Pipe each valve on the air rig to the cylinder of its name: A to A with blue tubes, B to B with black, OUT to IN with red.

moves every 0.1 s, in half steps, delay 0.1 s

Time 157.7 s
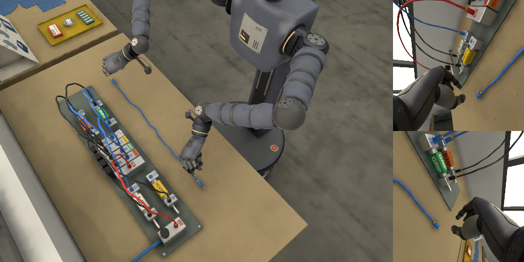C558 R412769496457579542426496433008t515531625i515563625m507543574r490540566l478539560e455695565 L508769373533580449580505559007t515469624i516437625m506457574r490460566l478461560e573688380

R495510513511496505500 L515510487495508489500e514518492
R499504506506498501500e498492494 L508506494497502495500
Re499494496 L502502499499500498500
hold
hold
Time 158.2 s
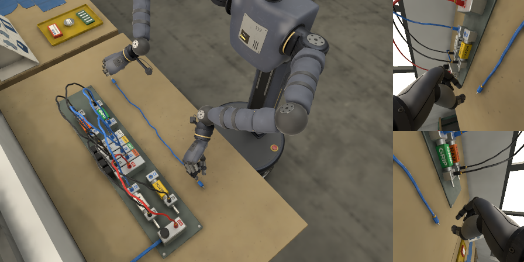C558 R411770498455576546428499431008t515531625i515563625m507543574r490540566l478539560e455695564 L510771372535576446583501556007t515469624i516437625m506457574r490460566l478461560e575691379

hold
hold
R500512500503502505500 L499512498495500496500
R499526498510502510500 L499524498487498492500
R497542495519504516500 L497540500480498485500e455544517
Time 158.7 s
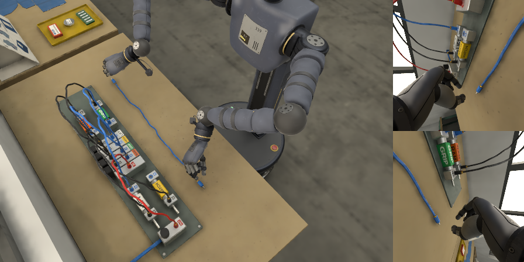C558 R411772498452573548427498431008t515531625i515563625m507543574r490540566l478539560e454696561 L510772371537573443582502557007t515469624i516437625m506457574r490460566l478461560e572692380

R498550494522506521500e491546438 L496552498476498483500e455560519
R501554494517504517500 L499556498481498487500
R502552499511504509500 L500550500487498492500
R499538498 L501536502
R500530500501500502500 L501532502
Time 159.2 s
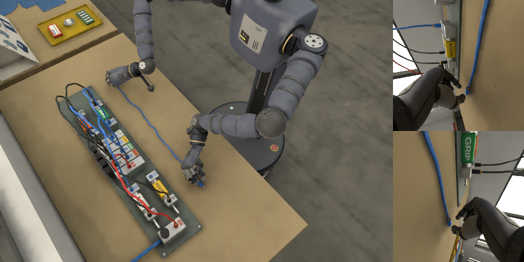C558 R410785497447560559425498434008t515531625i515563625m507543574r490540566l478539560e453706549 L510785371546560434582502558007t515469624i516437625m506457574r490460566l478461560e563705385

R500520500 L500522500
R500512500 L500514500e503516500
Le508512497
Lt501500500
R500502500
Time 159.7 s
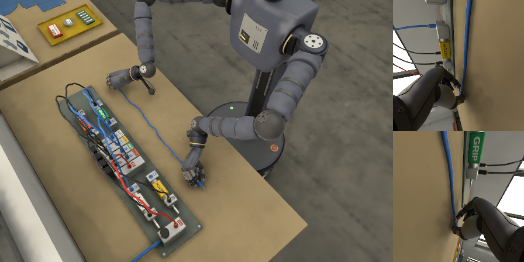C558 R410787497446560559425498434007t514531625i515563625m507543574r490540566l478539560e453708548 L510788371545560434582502558007t514469624i515437625m506457574r490460566l478461560e563708385

hold
Rt501505500i500496500 Lt501496500i500504500
Rt501506500i500495500 Lt501495500
Rt501506500i501495500 Li500505500
R500502500t501506500i501494500 Lt501495500i501506500
Rt501504499i501495499 Lt501497500i501507500
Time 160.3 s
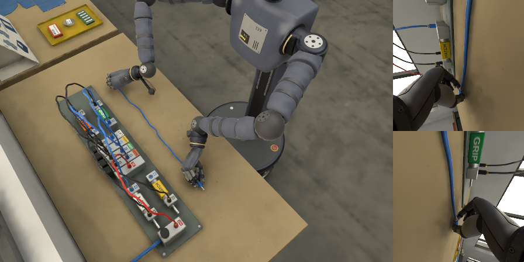C558 R410787497446560559425498434002t514535625i515560626m507544574r490540566l478539560e453708548 L510787371545560434582502558002t514466624i515439626m506457574r490460566l478461560e563708385

Rt502510496i502490496m500500498r500500498l500501498 Lt501496499i501505498
Rt502516494i503484494m500500497r500500497l501500497 Lt502491497i502511496m500500498r500500498l501500498
Rt502516494i503483493m500500497l501501497 Lt502485494i503516493m500500497r500500497
Rm500500497r500500497l501501497 Lt502484494i503517493m500500497l501500497
R501496502m500500497r500500497 L503496500t502484494i503517493m500500497r500500497
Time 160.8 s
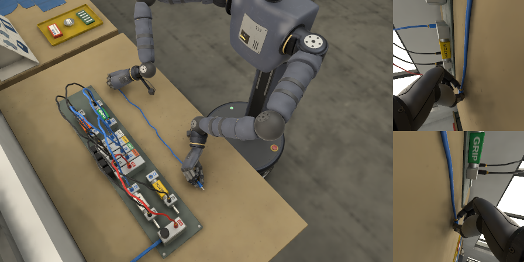C558 R410787497446560559425498434000t514537624i516559626m507544571r490540563l479539557e453708549 L510787371545560434582502558000t515464624i516441626m506457572r490460564l479461558e563708385

R500490500m500500497l500500498 L503492500i503517494m500500497r500500497l501500497
R500490500t502513495i502486495m500500497r500500497l500500498 L500490500t502487496i503514495m500500497
Rt501509497i501491497m500500497l500500498 Lt501491498i501510497m500500497r500500497l501499498
R500498500t501507498i501493498m500500497r500501497l500501498 Lt501493498i501508497m500500497l500500498
Rm500500497 Lm500500497r500499497l500500498
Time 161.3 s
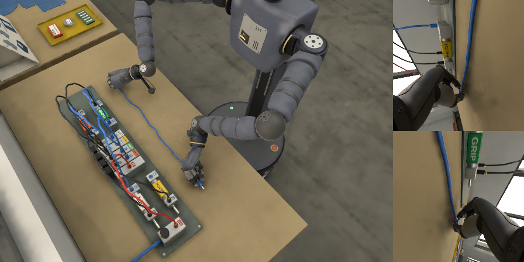C558 R410786497446560559425498434001t514536624i516559625m507544567r490540559l479540553e453708549 L510786371545560434582502558001t514464624i516441626m506456568r490460560l479460554e564707385

Rm500501498r500501499l500501499 Li501508498m500500497l500499498
Rr500502499 Lm500499498
R500488500499500498500t502512496i502489496 L500490500501500502500t502488496i502512496r500499499
R501470502495500496500t502514495i502486495m500500499 L500472500506500505500t502486496i503515495m500499499l500499499
R504452499489502488500t502515495r499501499l500500499e500466532 L503452500515498507500r500499499
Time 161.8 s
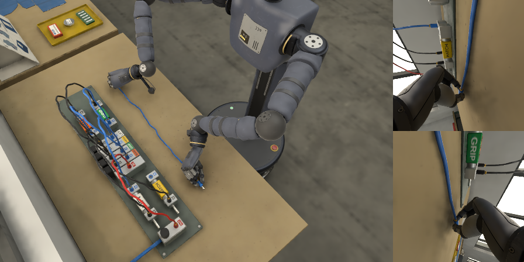C558 R410785497447561559425498434001t514536624i516559625m507545564r490542557l478541552e453706551 L510785371545561435582502558001t515464624i516442626m506455564r490459558l479459552e566706384

R510440493486506476500e501458533 L506438501525496507500t502486495i502514495m500500499
R514438488485508469500t502516495i502485495m500500499e502458530 L506438501533492506500r500499499
R517446486489510466500t502514495i502486495 L506446501537490504500
R518452485490512465500t502514496 L504454502538488502500
R517454483491512463500 L503454500537488501500e534472489
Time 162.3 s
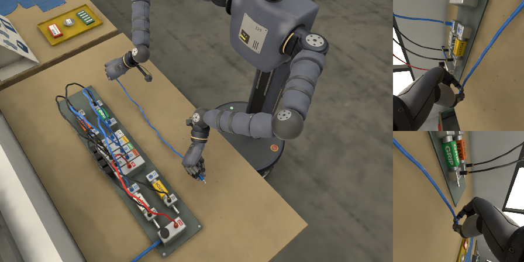C558 R414771494467578553422509439001t514536624i516559626m507545563r490543556l478541551e453696558 L511771372544578456578490562001t515464624i516442626m506455563r490458557l478459551e577696378

R518458485491510463500 L506456501537488501500e530474491
R518460485490510465500 L507460503537490501500e533478491
R521462485490512465500 L507462503537490501500
R519460482490512465500 L503460500537488501500
R519460479489512464500 L503460500536488502500
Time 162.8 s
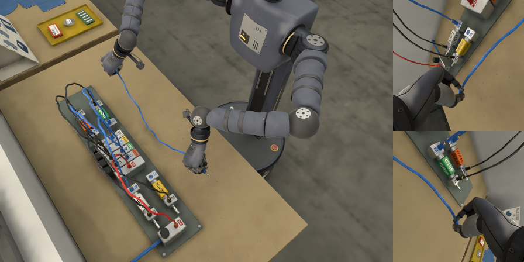C558 R420760490500588548422530445001t514536624i516559626m507545563r490543556l478541551e453692558 L512760374547588489572470562001t515464624i516442626m506455563r490458557l478459551e585691376

R523462477487514465500 L502462503537488504500
R525460473487516468500 L500460503536486506500
R524460468485516469500 L497460502535484507500
R527460462483518473500 L495460503533482509500
R529460455482522474500e500488486 L492460503531482513500
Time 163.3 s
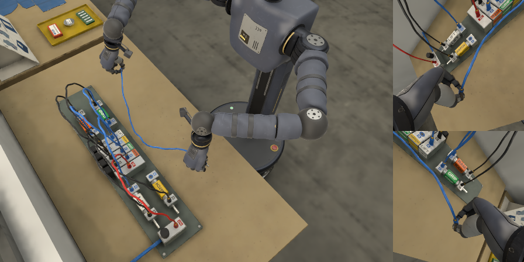C558 R428750482532588534427546450001t514536624i516559626m507545563r490543556l478541551e453691555 L512750376541588524566453559001t515464624i516442626m506455563r490458557l478459551e589691375

R532460448479524478500 L488460504528480515500
R533460443477526484500 L483460504524478517500
R534462437476528490500 L479462505521478519500
R534466434477528494500 L477466506516476523500
R532468431476530497500 L475470506512476524500e518496497
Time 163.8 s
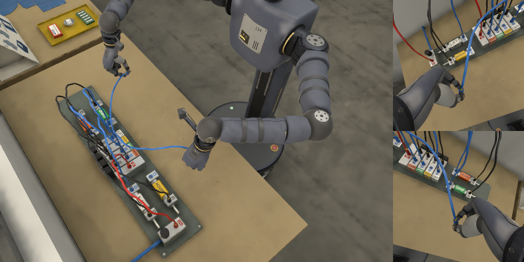C558 R437739466551586507423548458001t514536624i516559626m507545563r490543556l478541551e453689551 L507739378521584550563450559001t515464624i516442626m506455563r490458556l478459551e594691374

R530472428477530502500 L471472504507476524500
R524476427478530503500e500486476 L466476504504476524500
R519480426479530508500 L462482502503476525500
R511486426480532509500 L458490500500476524500
R504492426480532514500 L454496498496476522500
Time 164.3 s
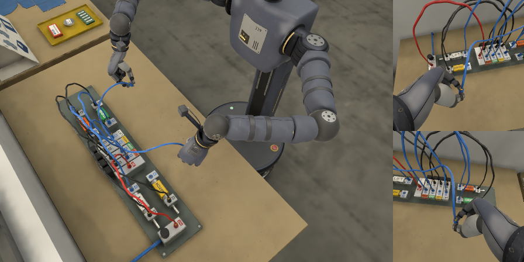C558 R443733445545586476412538472001t514536624i516559626m507545563r490543556l478541551e453686544 L497733379490583556558460571001t515464624i516442626m506455563r490458557l478459551e597691374

R494498426482530515500 L450504498492478520500
R485506427484530519500 L446510496489480520500
R478514430488530521500 L442520494485482520500
R472520432490530524500t502515494i503484494 L441526493482482520500
R466530434490528524500t502518493i503482493e513510428 L441536490480482517500t502484495i502516494r499499499
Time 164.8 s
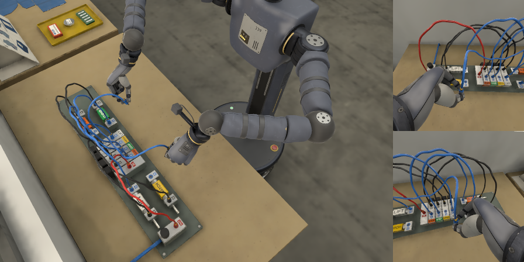C558 R439734425521586454402521493001t514536624i516559626m507545563r490543556l478541551e454687528 L481736377465583544550477584001t515464624i516442626m506455563r490458556l478459551e591694375

R465542437490528527500t503521491i504479491e517514424 L441546490480482517500t502482494i503519493
R468558444488528525500t503524490i504476489 L447564491481484518500t503479492i504521491
R475580454489526522500t504526489i505473488 L457586491483484517500t503476490i504524489
R480594468491522519500t504528487i503471485 L470596492484486516500t504473488i505527487e471554511
R487598482493514515500t506528487 L484598494488490511500t504471487i503529485
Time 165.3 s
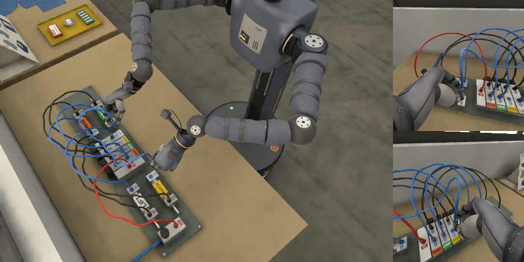C558 R430749410491583445401500516000t513537624i517558626m507545563r490543556l478541551e459697510 L467752374448582523539498592000t514464624i519442626m506455563r490457556l478459551e581704377

R494582495492510510500 L492580496491494509500t506471487i503529485
R497556500495506506500t507525489i504474488e508534484 L498556497495496506500t506474489i504526488m500499499l500500499
R500530500498504504500t507517494i503482493m500500499r500501499l500501499e506516488 L500528500t505482494i502518493
Rt504513496i501486495e503504498 L500510500t505486496i502514495
Ri501486495 L500500500i502514495
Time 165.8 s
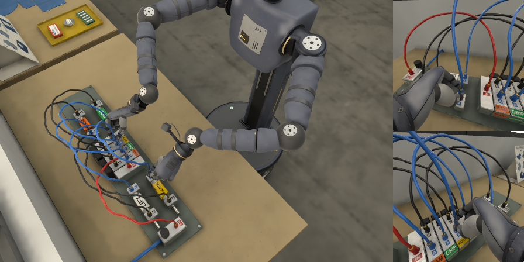C558 R428765408481580443403494523000t513537624i518559626m507545562r490543556l478542551e461705506 L465768373442580517535506594001t514464624i516442626m506454562r490457556l478458551e580713379

Rl501500500 Lt503486495
hold
hold
hold
hold
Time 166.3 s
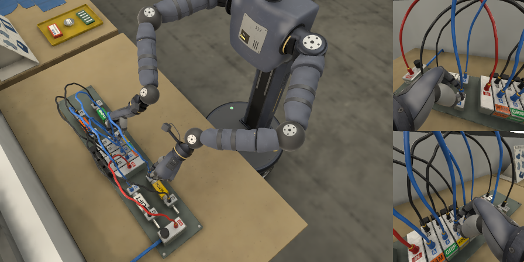C558 R428765408481580443403494523000t513536624i517559626m507545562r490544555l478542550e461705506 L465768373442580517535505594001t516464624i516442626m506454562r490457556l478459550e580713379

hold
R502506499t503515495i502485494m500500501 L500504497t501484495
R503510498t503516495i502484494 L501508494i503516494
R506516498 L502514496t501484494
R503516500 L502516499
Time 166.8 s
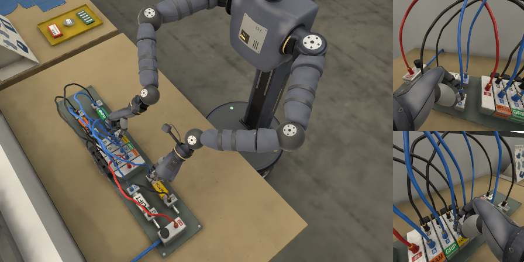C558 R429766408481580443403494523000t513536624i516558626m507545563r490544555l478542550e462706505 L465769372442580517535505594001t516464625i516442626m506454562r490457556l478459550e580714379

R500516500 L500516500
R500512500 L498512501
R500508500
R500504500
Rt504518493i503482493
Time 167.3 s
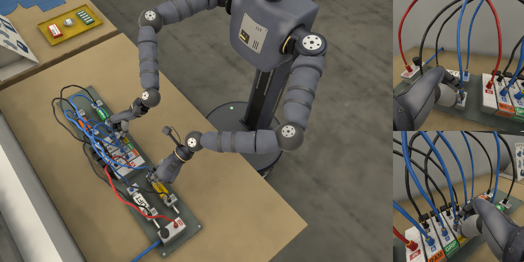C558 R429769408481580443403494523000t513536624i516558626m507545563r490544555l478542550e462708505 L465772372442580517535506594001t516464624i516442626m506454562r490457556l478459550e580715379

Rt504521492i503479492 L500502500
Rt505525490i504476489
Rt505530486i505470485r500499500 L500502500498498501500t501482494i502518493
R500504500500504500500t506535482i507465481 L500506503498490501500
R500506500501506502500t507538480i508463479 L501508504498484501500t501481493i503519492
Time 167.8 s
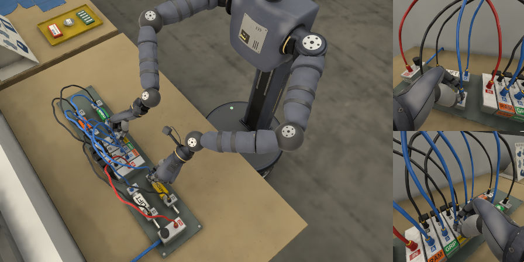C558 R429769408481580443403494524000t513537624i516558626m507545563r490543556l478542550e462708505 L466772372441580515533506594001t516464624i516442626m506454562r490457556l478459550e579716380

R499508498501508502500 L499508506497484500500t502477491i505523490
R499512498501506502500i507463478 L498510504499486498500t502473488i505527487
R499516498501506502500 L496516505499486498500t503470486i506530485e481506508
R499524498501506502500 L498522504497486500500t503466483i507533482
R499532498502506503500e511530492 L497528502496488501500t504464481i508536479
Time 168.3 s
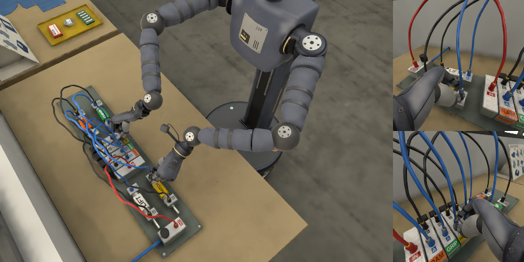C558 R430771407476579444405492529000t513537624i517558626m507545563r490543556l478542550e464710502 L466774373440579506520508598000t516463624i516442626m506454562r490457556l478459550e576719381

R497534500502506503500e511534492 L497534502497490500500t504464481i508537478
R497538500502504503500 L497536502499492498500i508537478
R496540498 L496534501498494497500
R495538496503502498500 L496534501
hold
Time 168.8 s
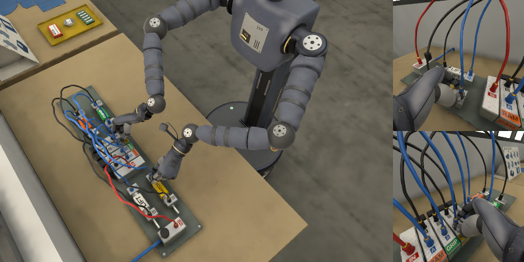C558 R429773408471578445406488533000t517538624i517559626m507545563r490543556l478542550e466714501 L465776373438578498512513598000t517462624i516442626m506454562r490457556l478459550e574721383

hold
hold
R496518498504500495500 L496520498507500495500
R496508498501500492500 L498510497509500496500
R494498499500500490500 L498500497509500496500
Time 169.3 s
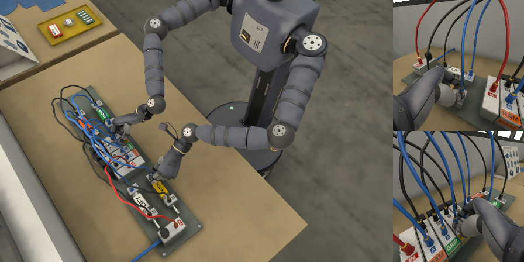C558 R429773408472579445406489533000t516538624i517559626m507545563r490543556l478542550e465713501 L465775373438579499512511599000t517462624i516441626m506454562r490457556l478459550e574721383

R496490501499500491500 L499490496508500497500
R496490501 L500490497
Lt505464480
hold
hold
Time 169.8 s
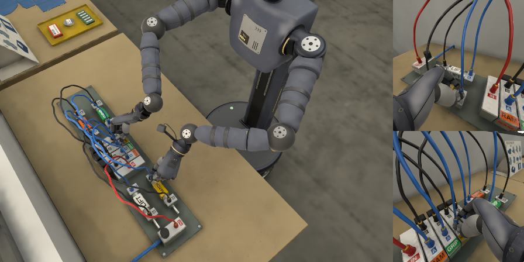C558 R429772408476580445406494533000t515538624i516559626m507545563r490543556l478542550e464713502 L465775373440580503513506599000t515463624i516442626m506454562r490457556l478459550e575720382

L500494500500500500500t505465482i507535480
R498496501t505532484i507467482m500500501r500500501l500499501 L500496500t502482493i503518493
R498498501t503515494i503483493m499500504r500499502l500500503 L500498500t500501500i500499500
Rt501495500i500503499m499499508r500498505l501497506 Lt500502500i500498500
R498500501t500489501i499509500m499499509r500498508l501498508 L500500500t500502500i499497500
Rt500488500i498510500l501498506 Lt501502500i500497500
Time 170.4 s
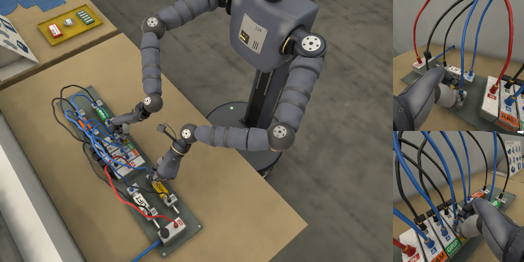C558 R429772407475580445406494533004t515533624i516561625m506543570r490541561l479539556e464713502 L465775373440580503513506599004t515466624i515439626m506454562r490457556l478459550e574720382

R497496502t500491500i498509500m500499504r500500504 L503500500t500508500i499493500m500501503r500502502l501501502
R497486510t500497500i499508500m500500503r500500502 L507490500t500509500m500500504r500501504l501502505
R500472517r500500502 L513474501t500506500m500501505r500502507l500501504e512478489
R506448530t500501500i499508500e477462531 L527452503t500502500m500501507l500501506
R514432541e473454541 L542438507m500501505r500500504
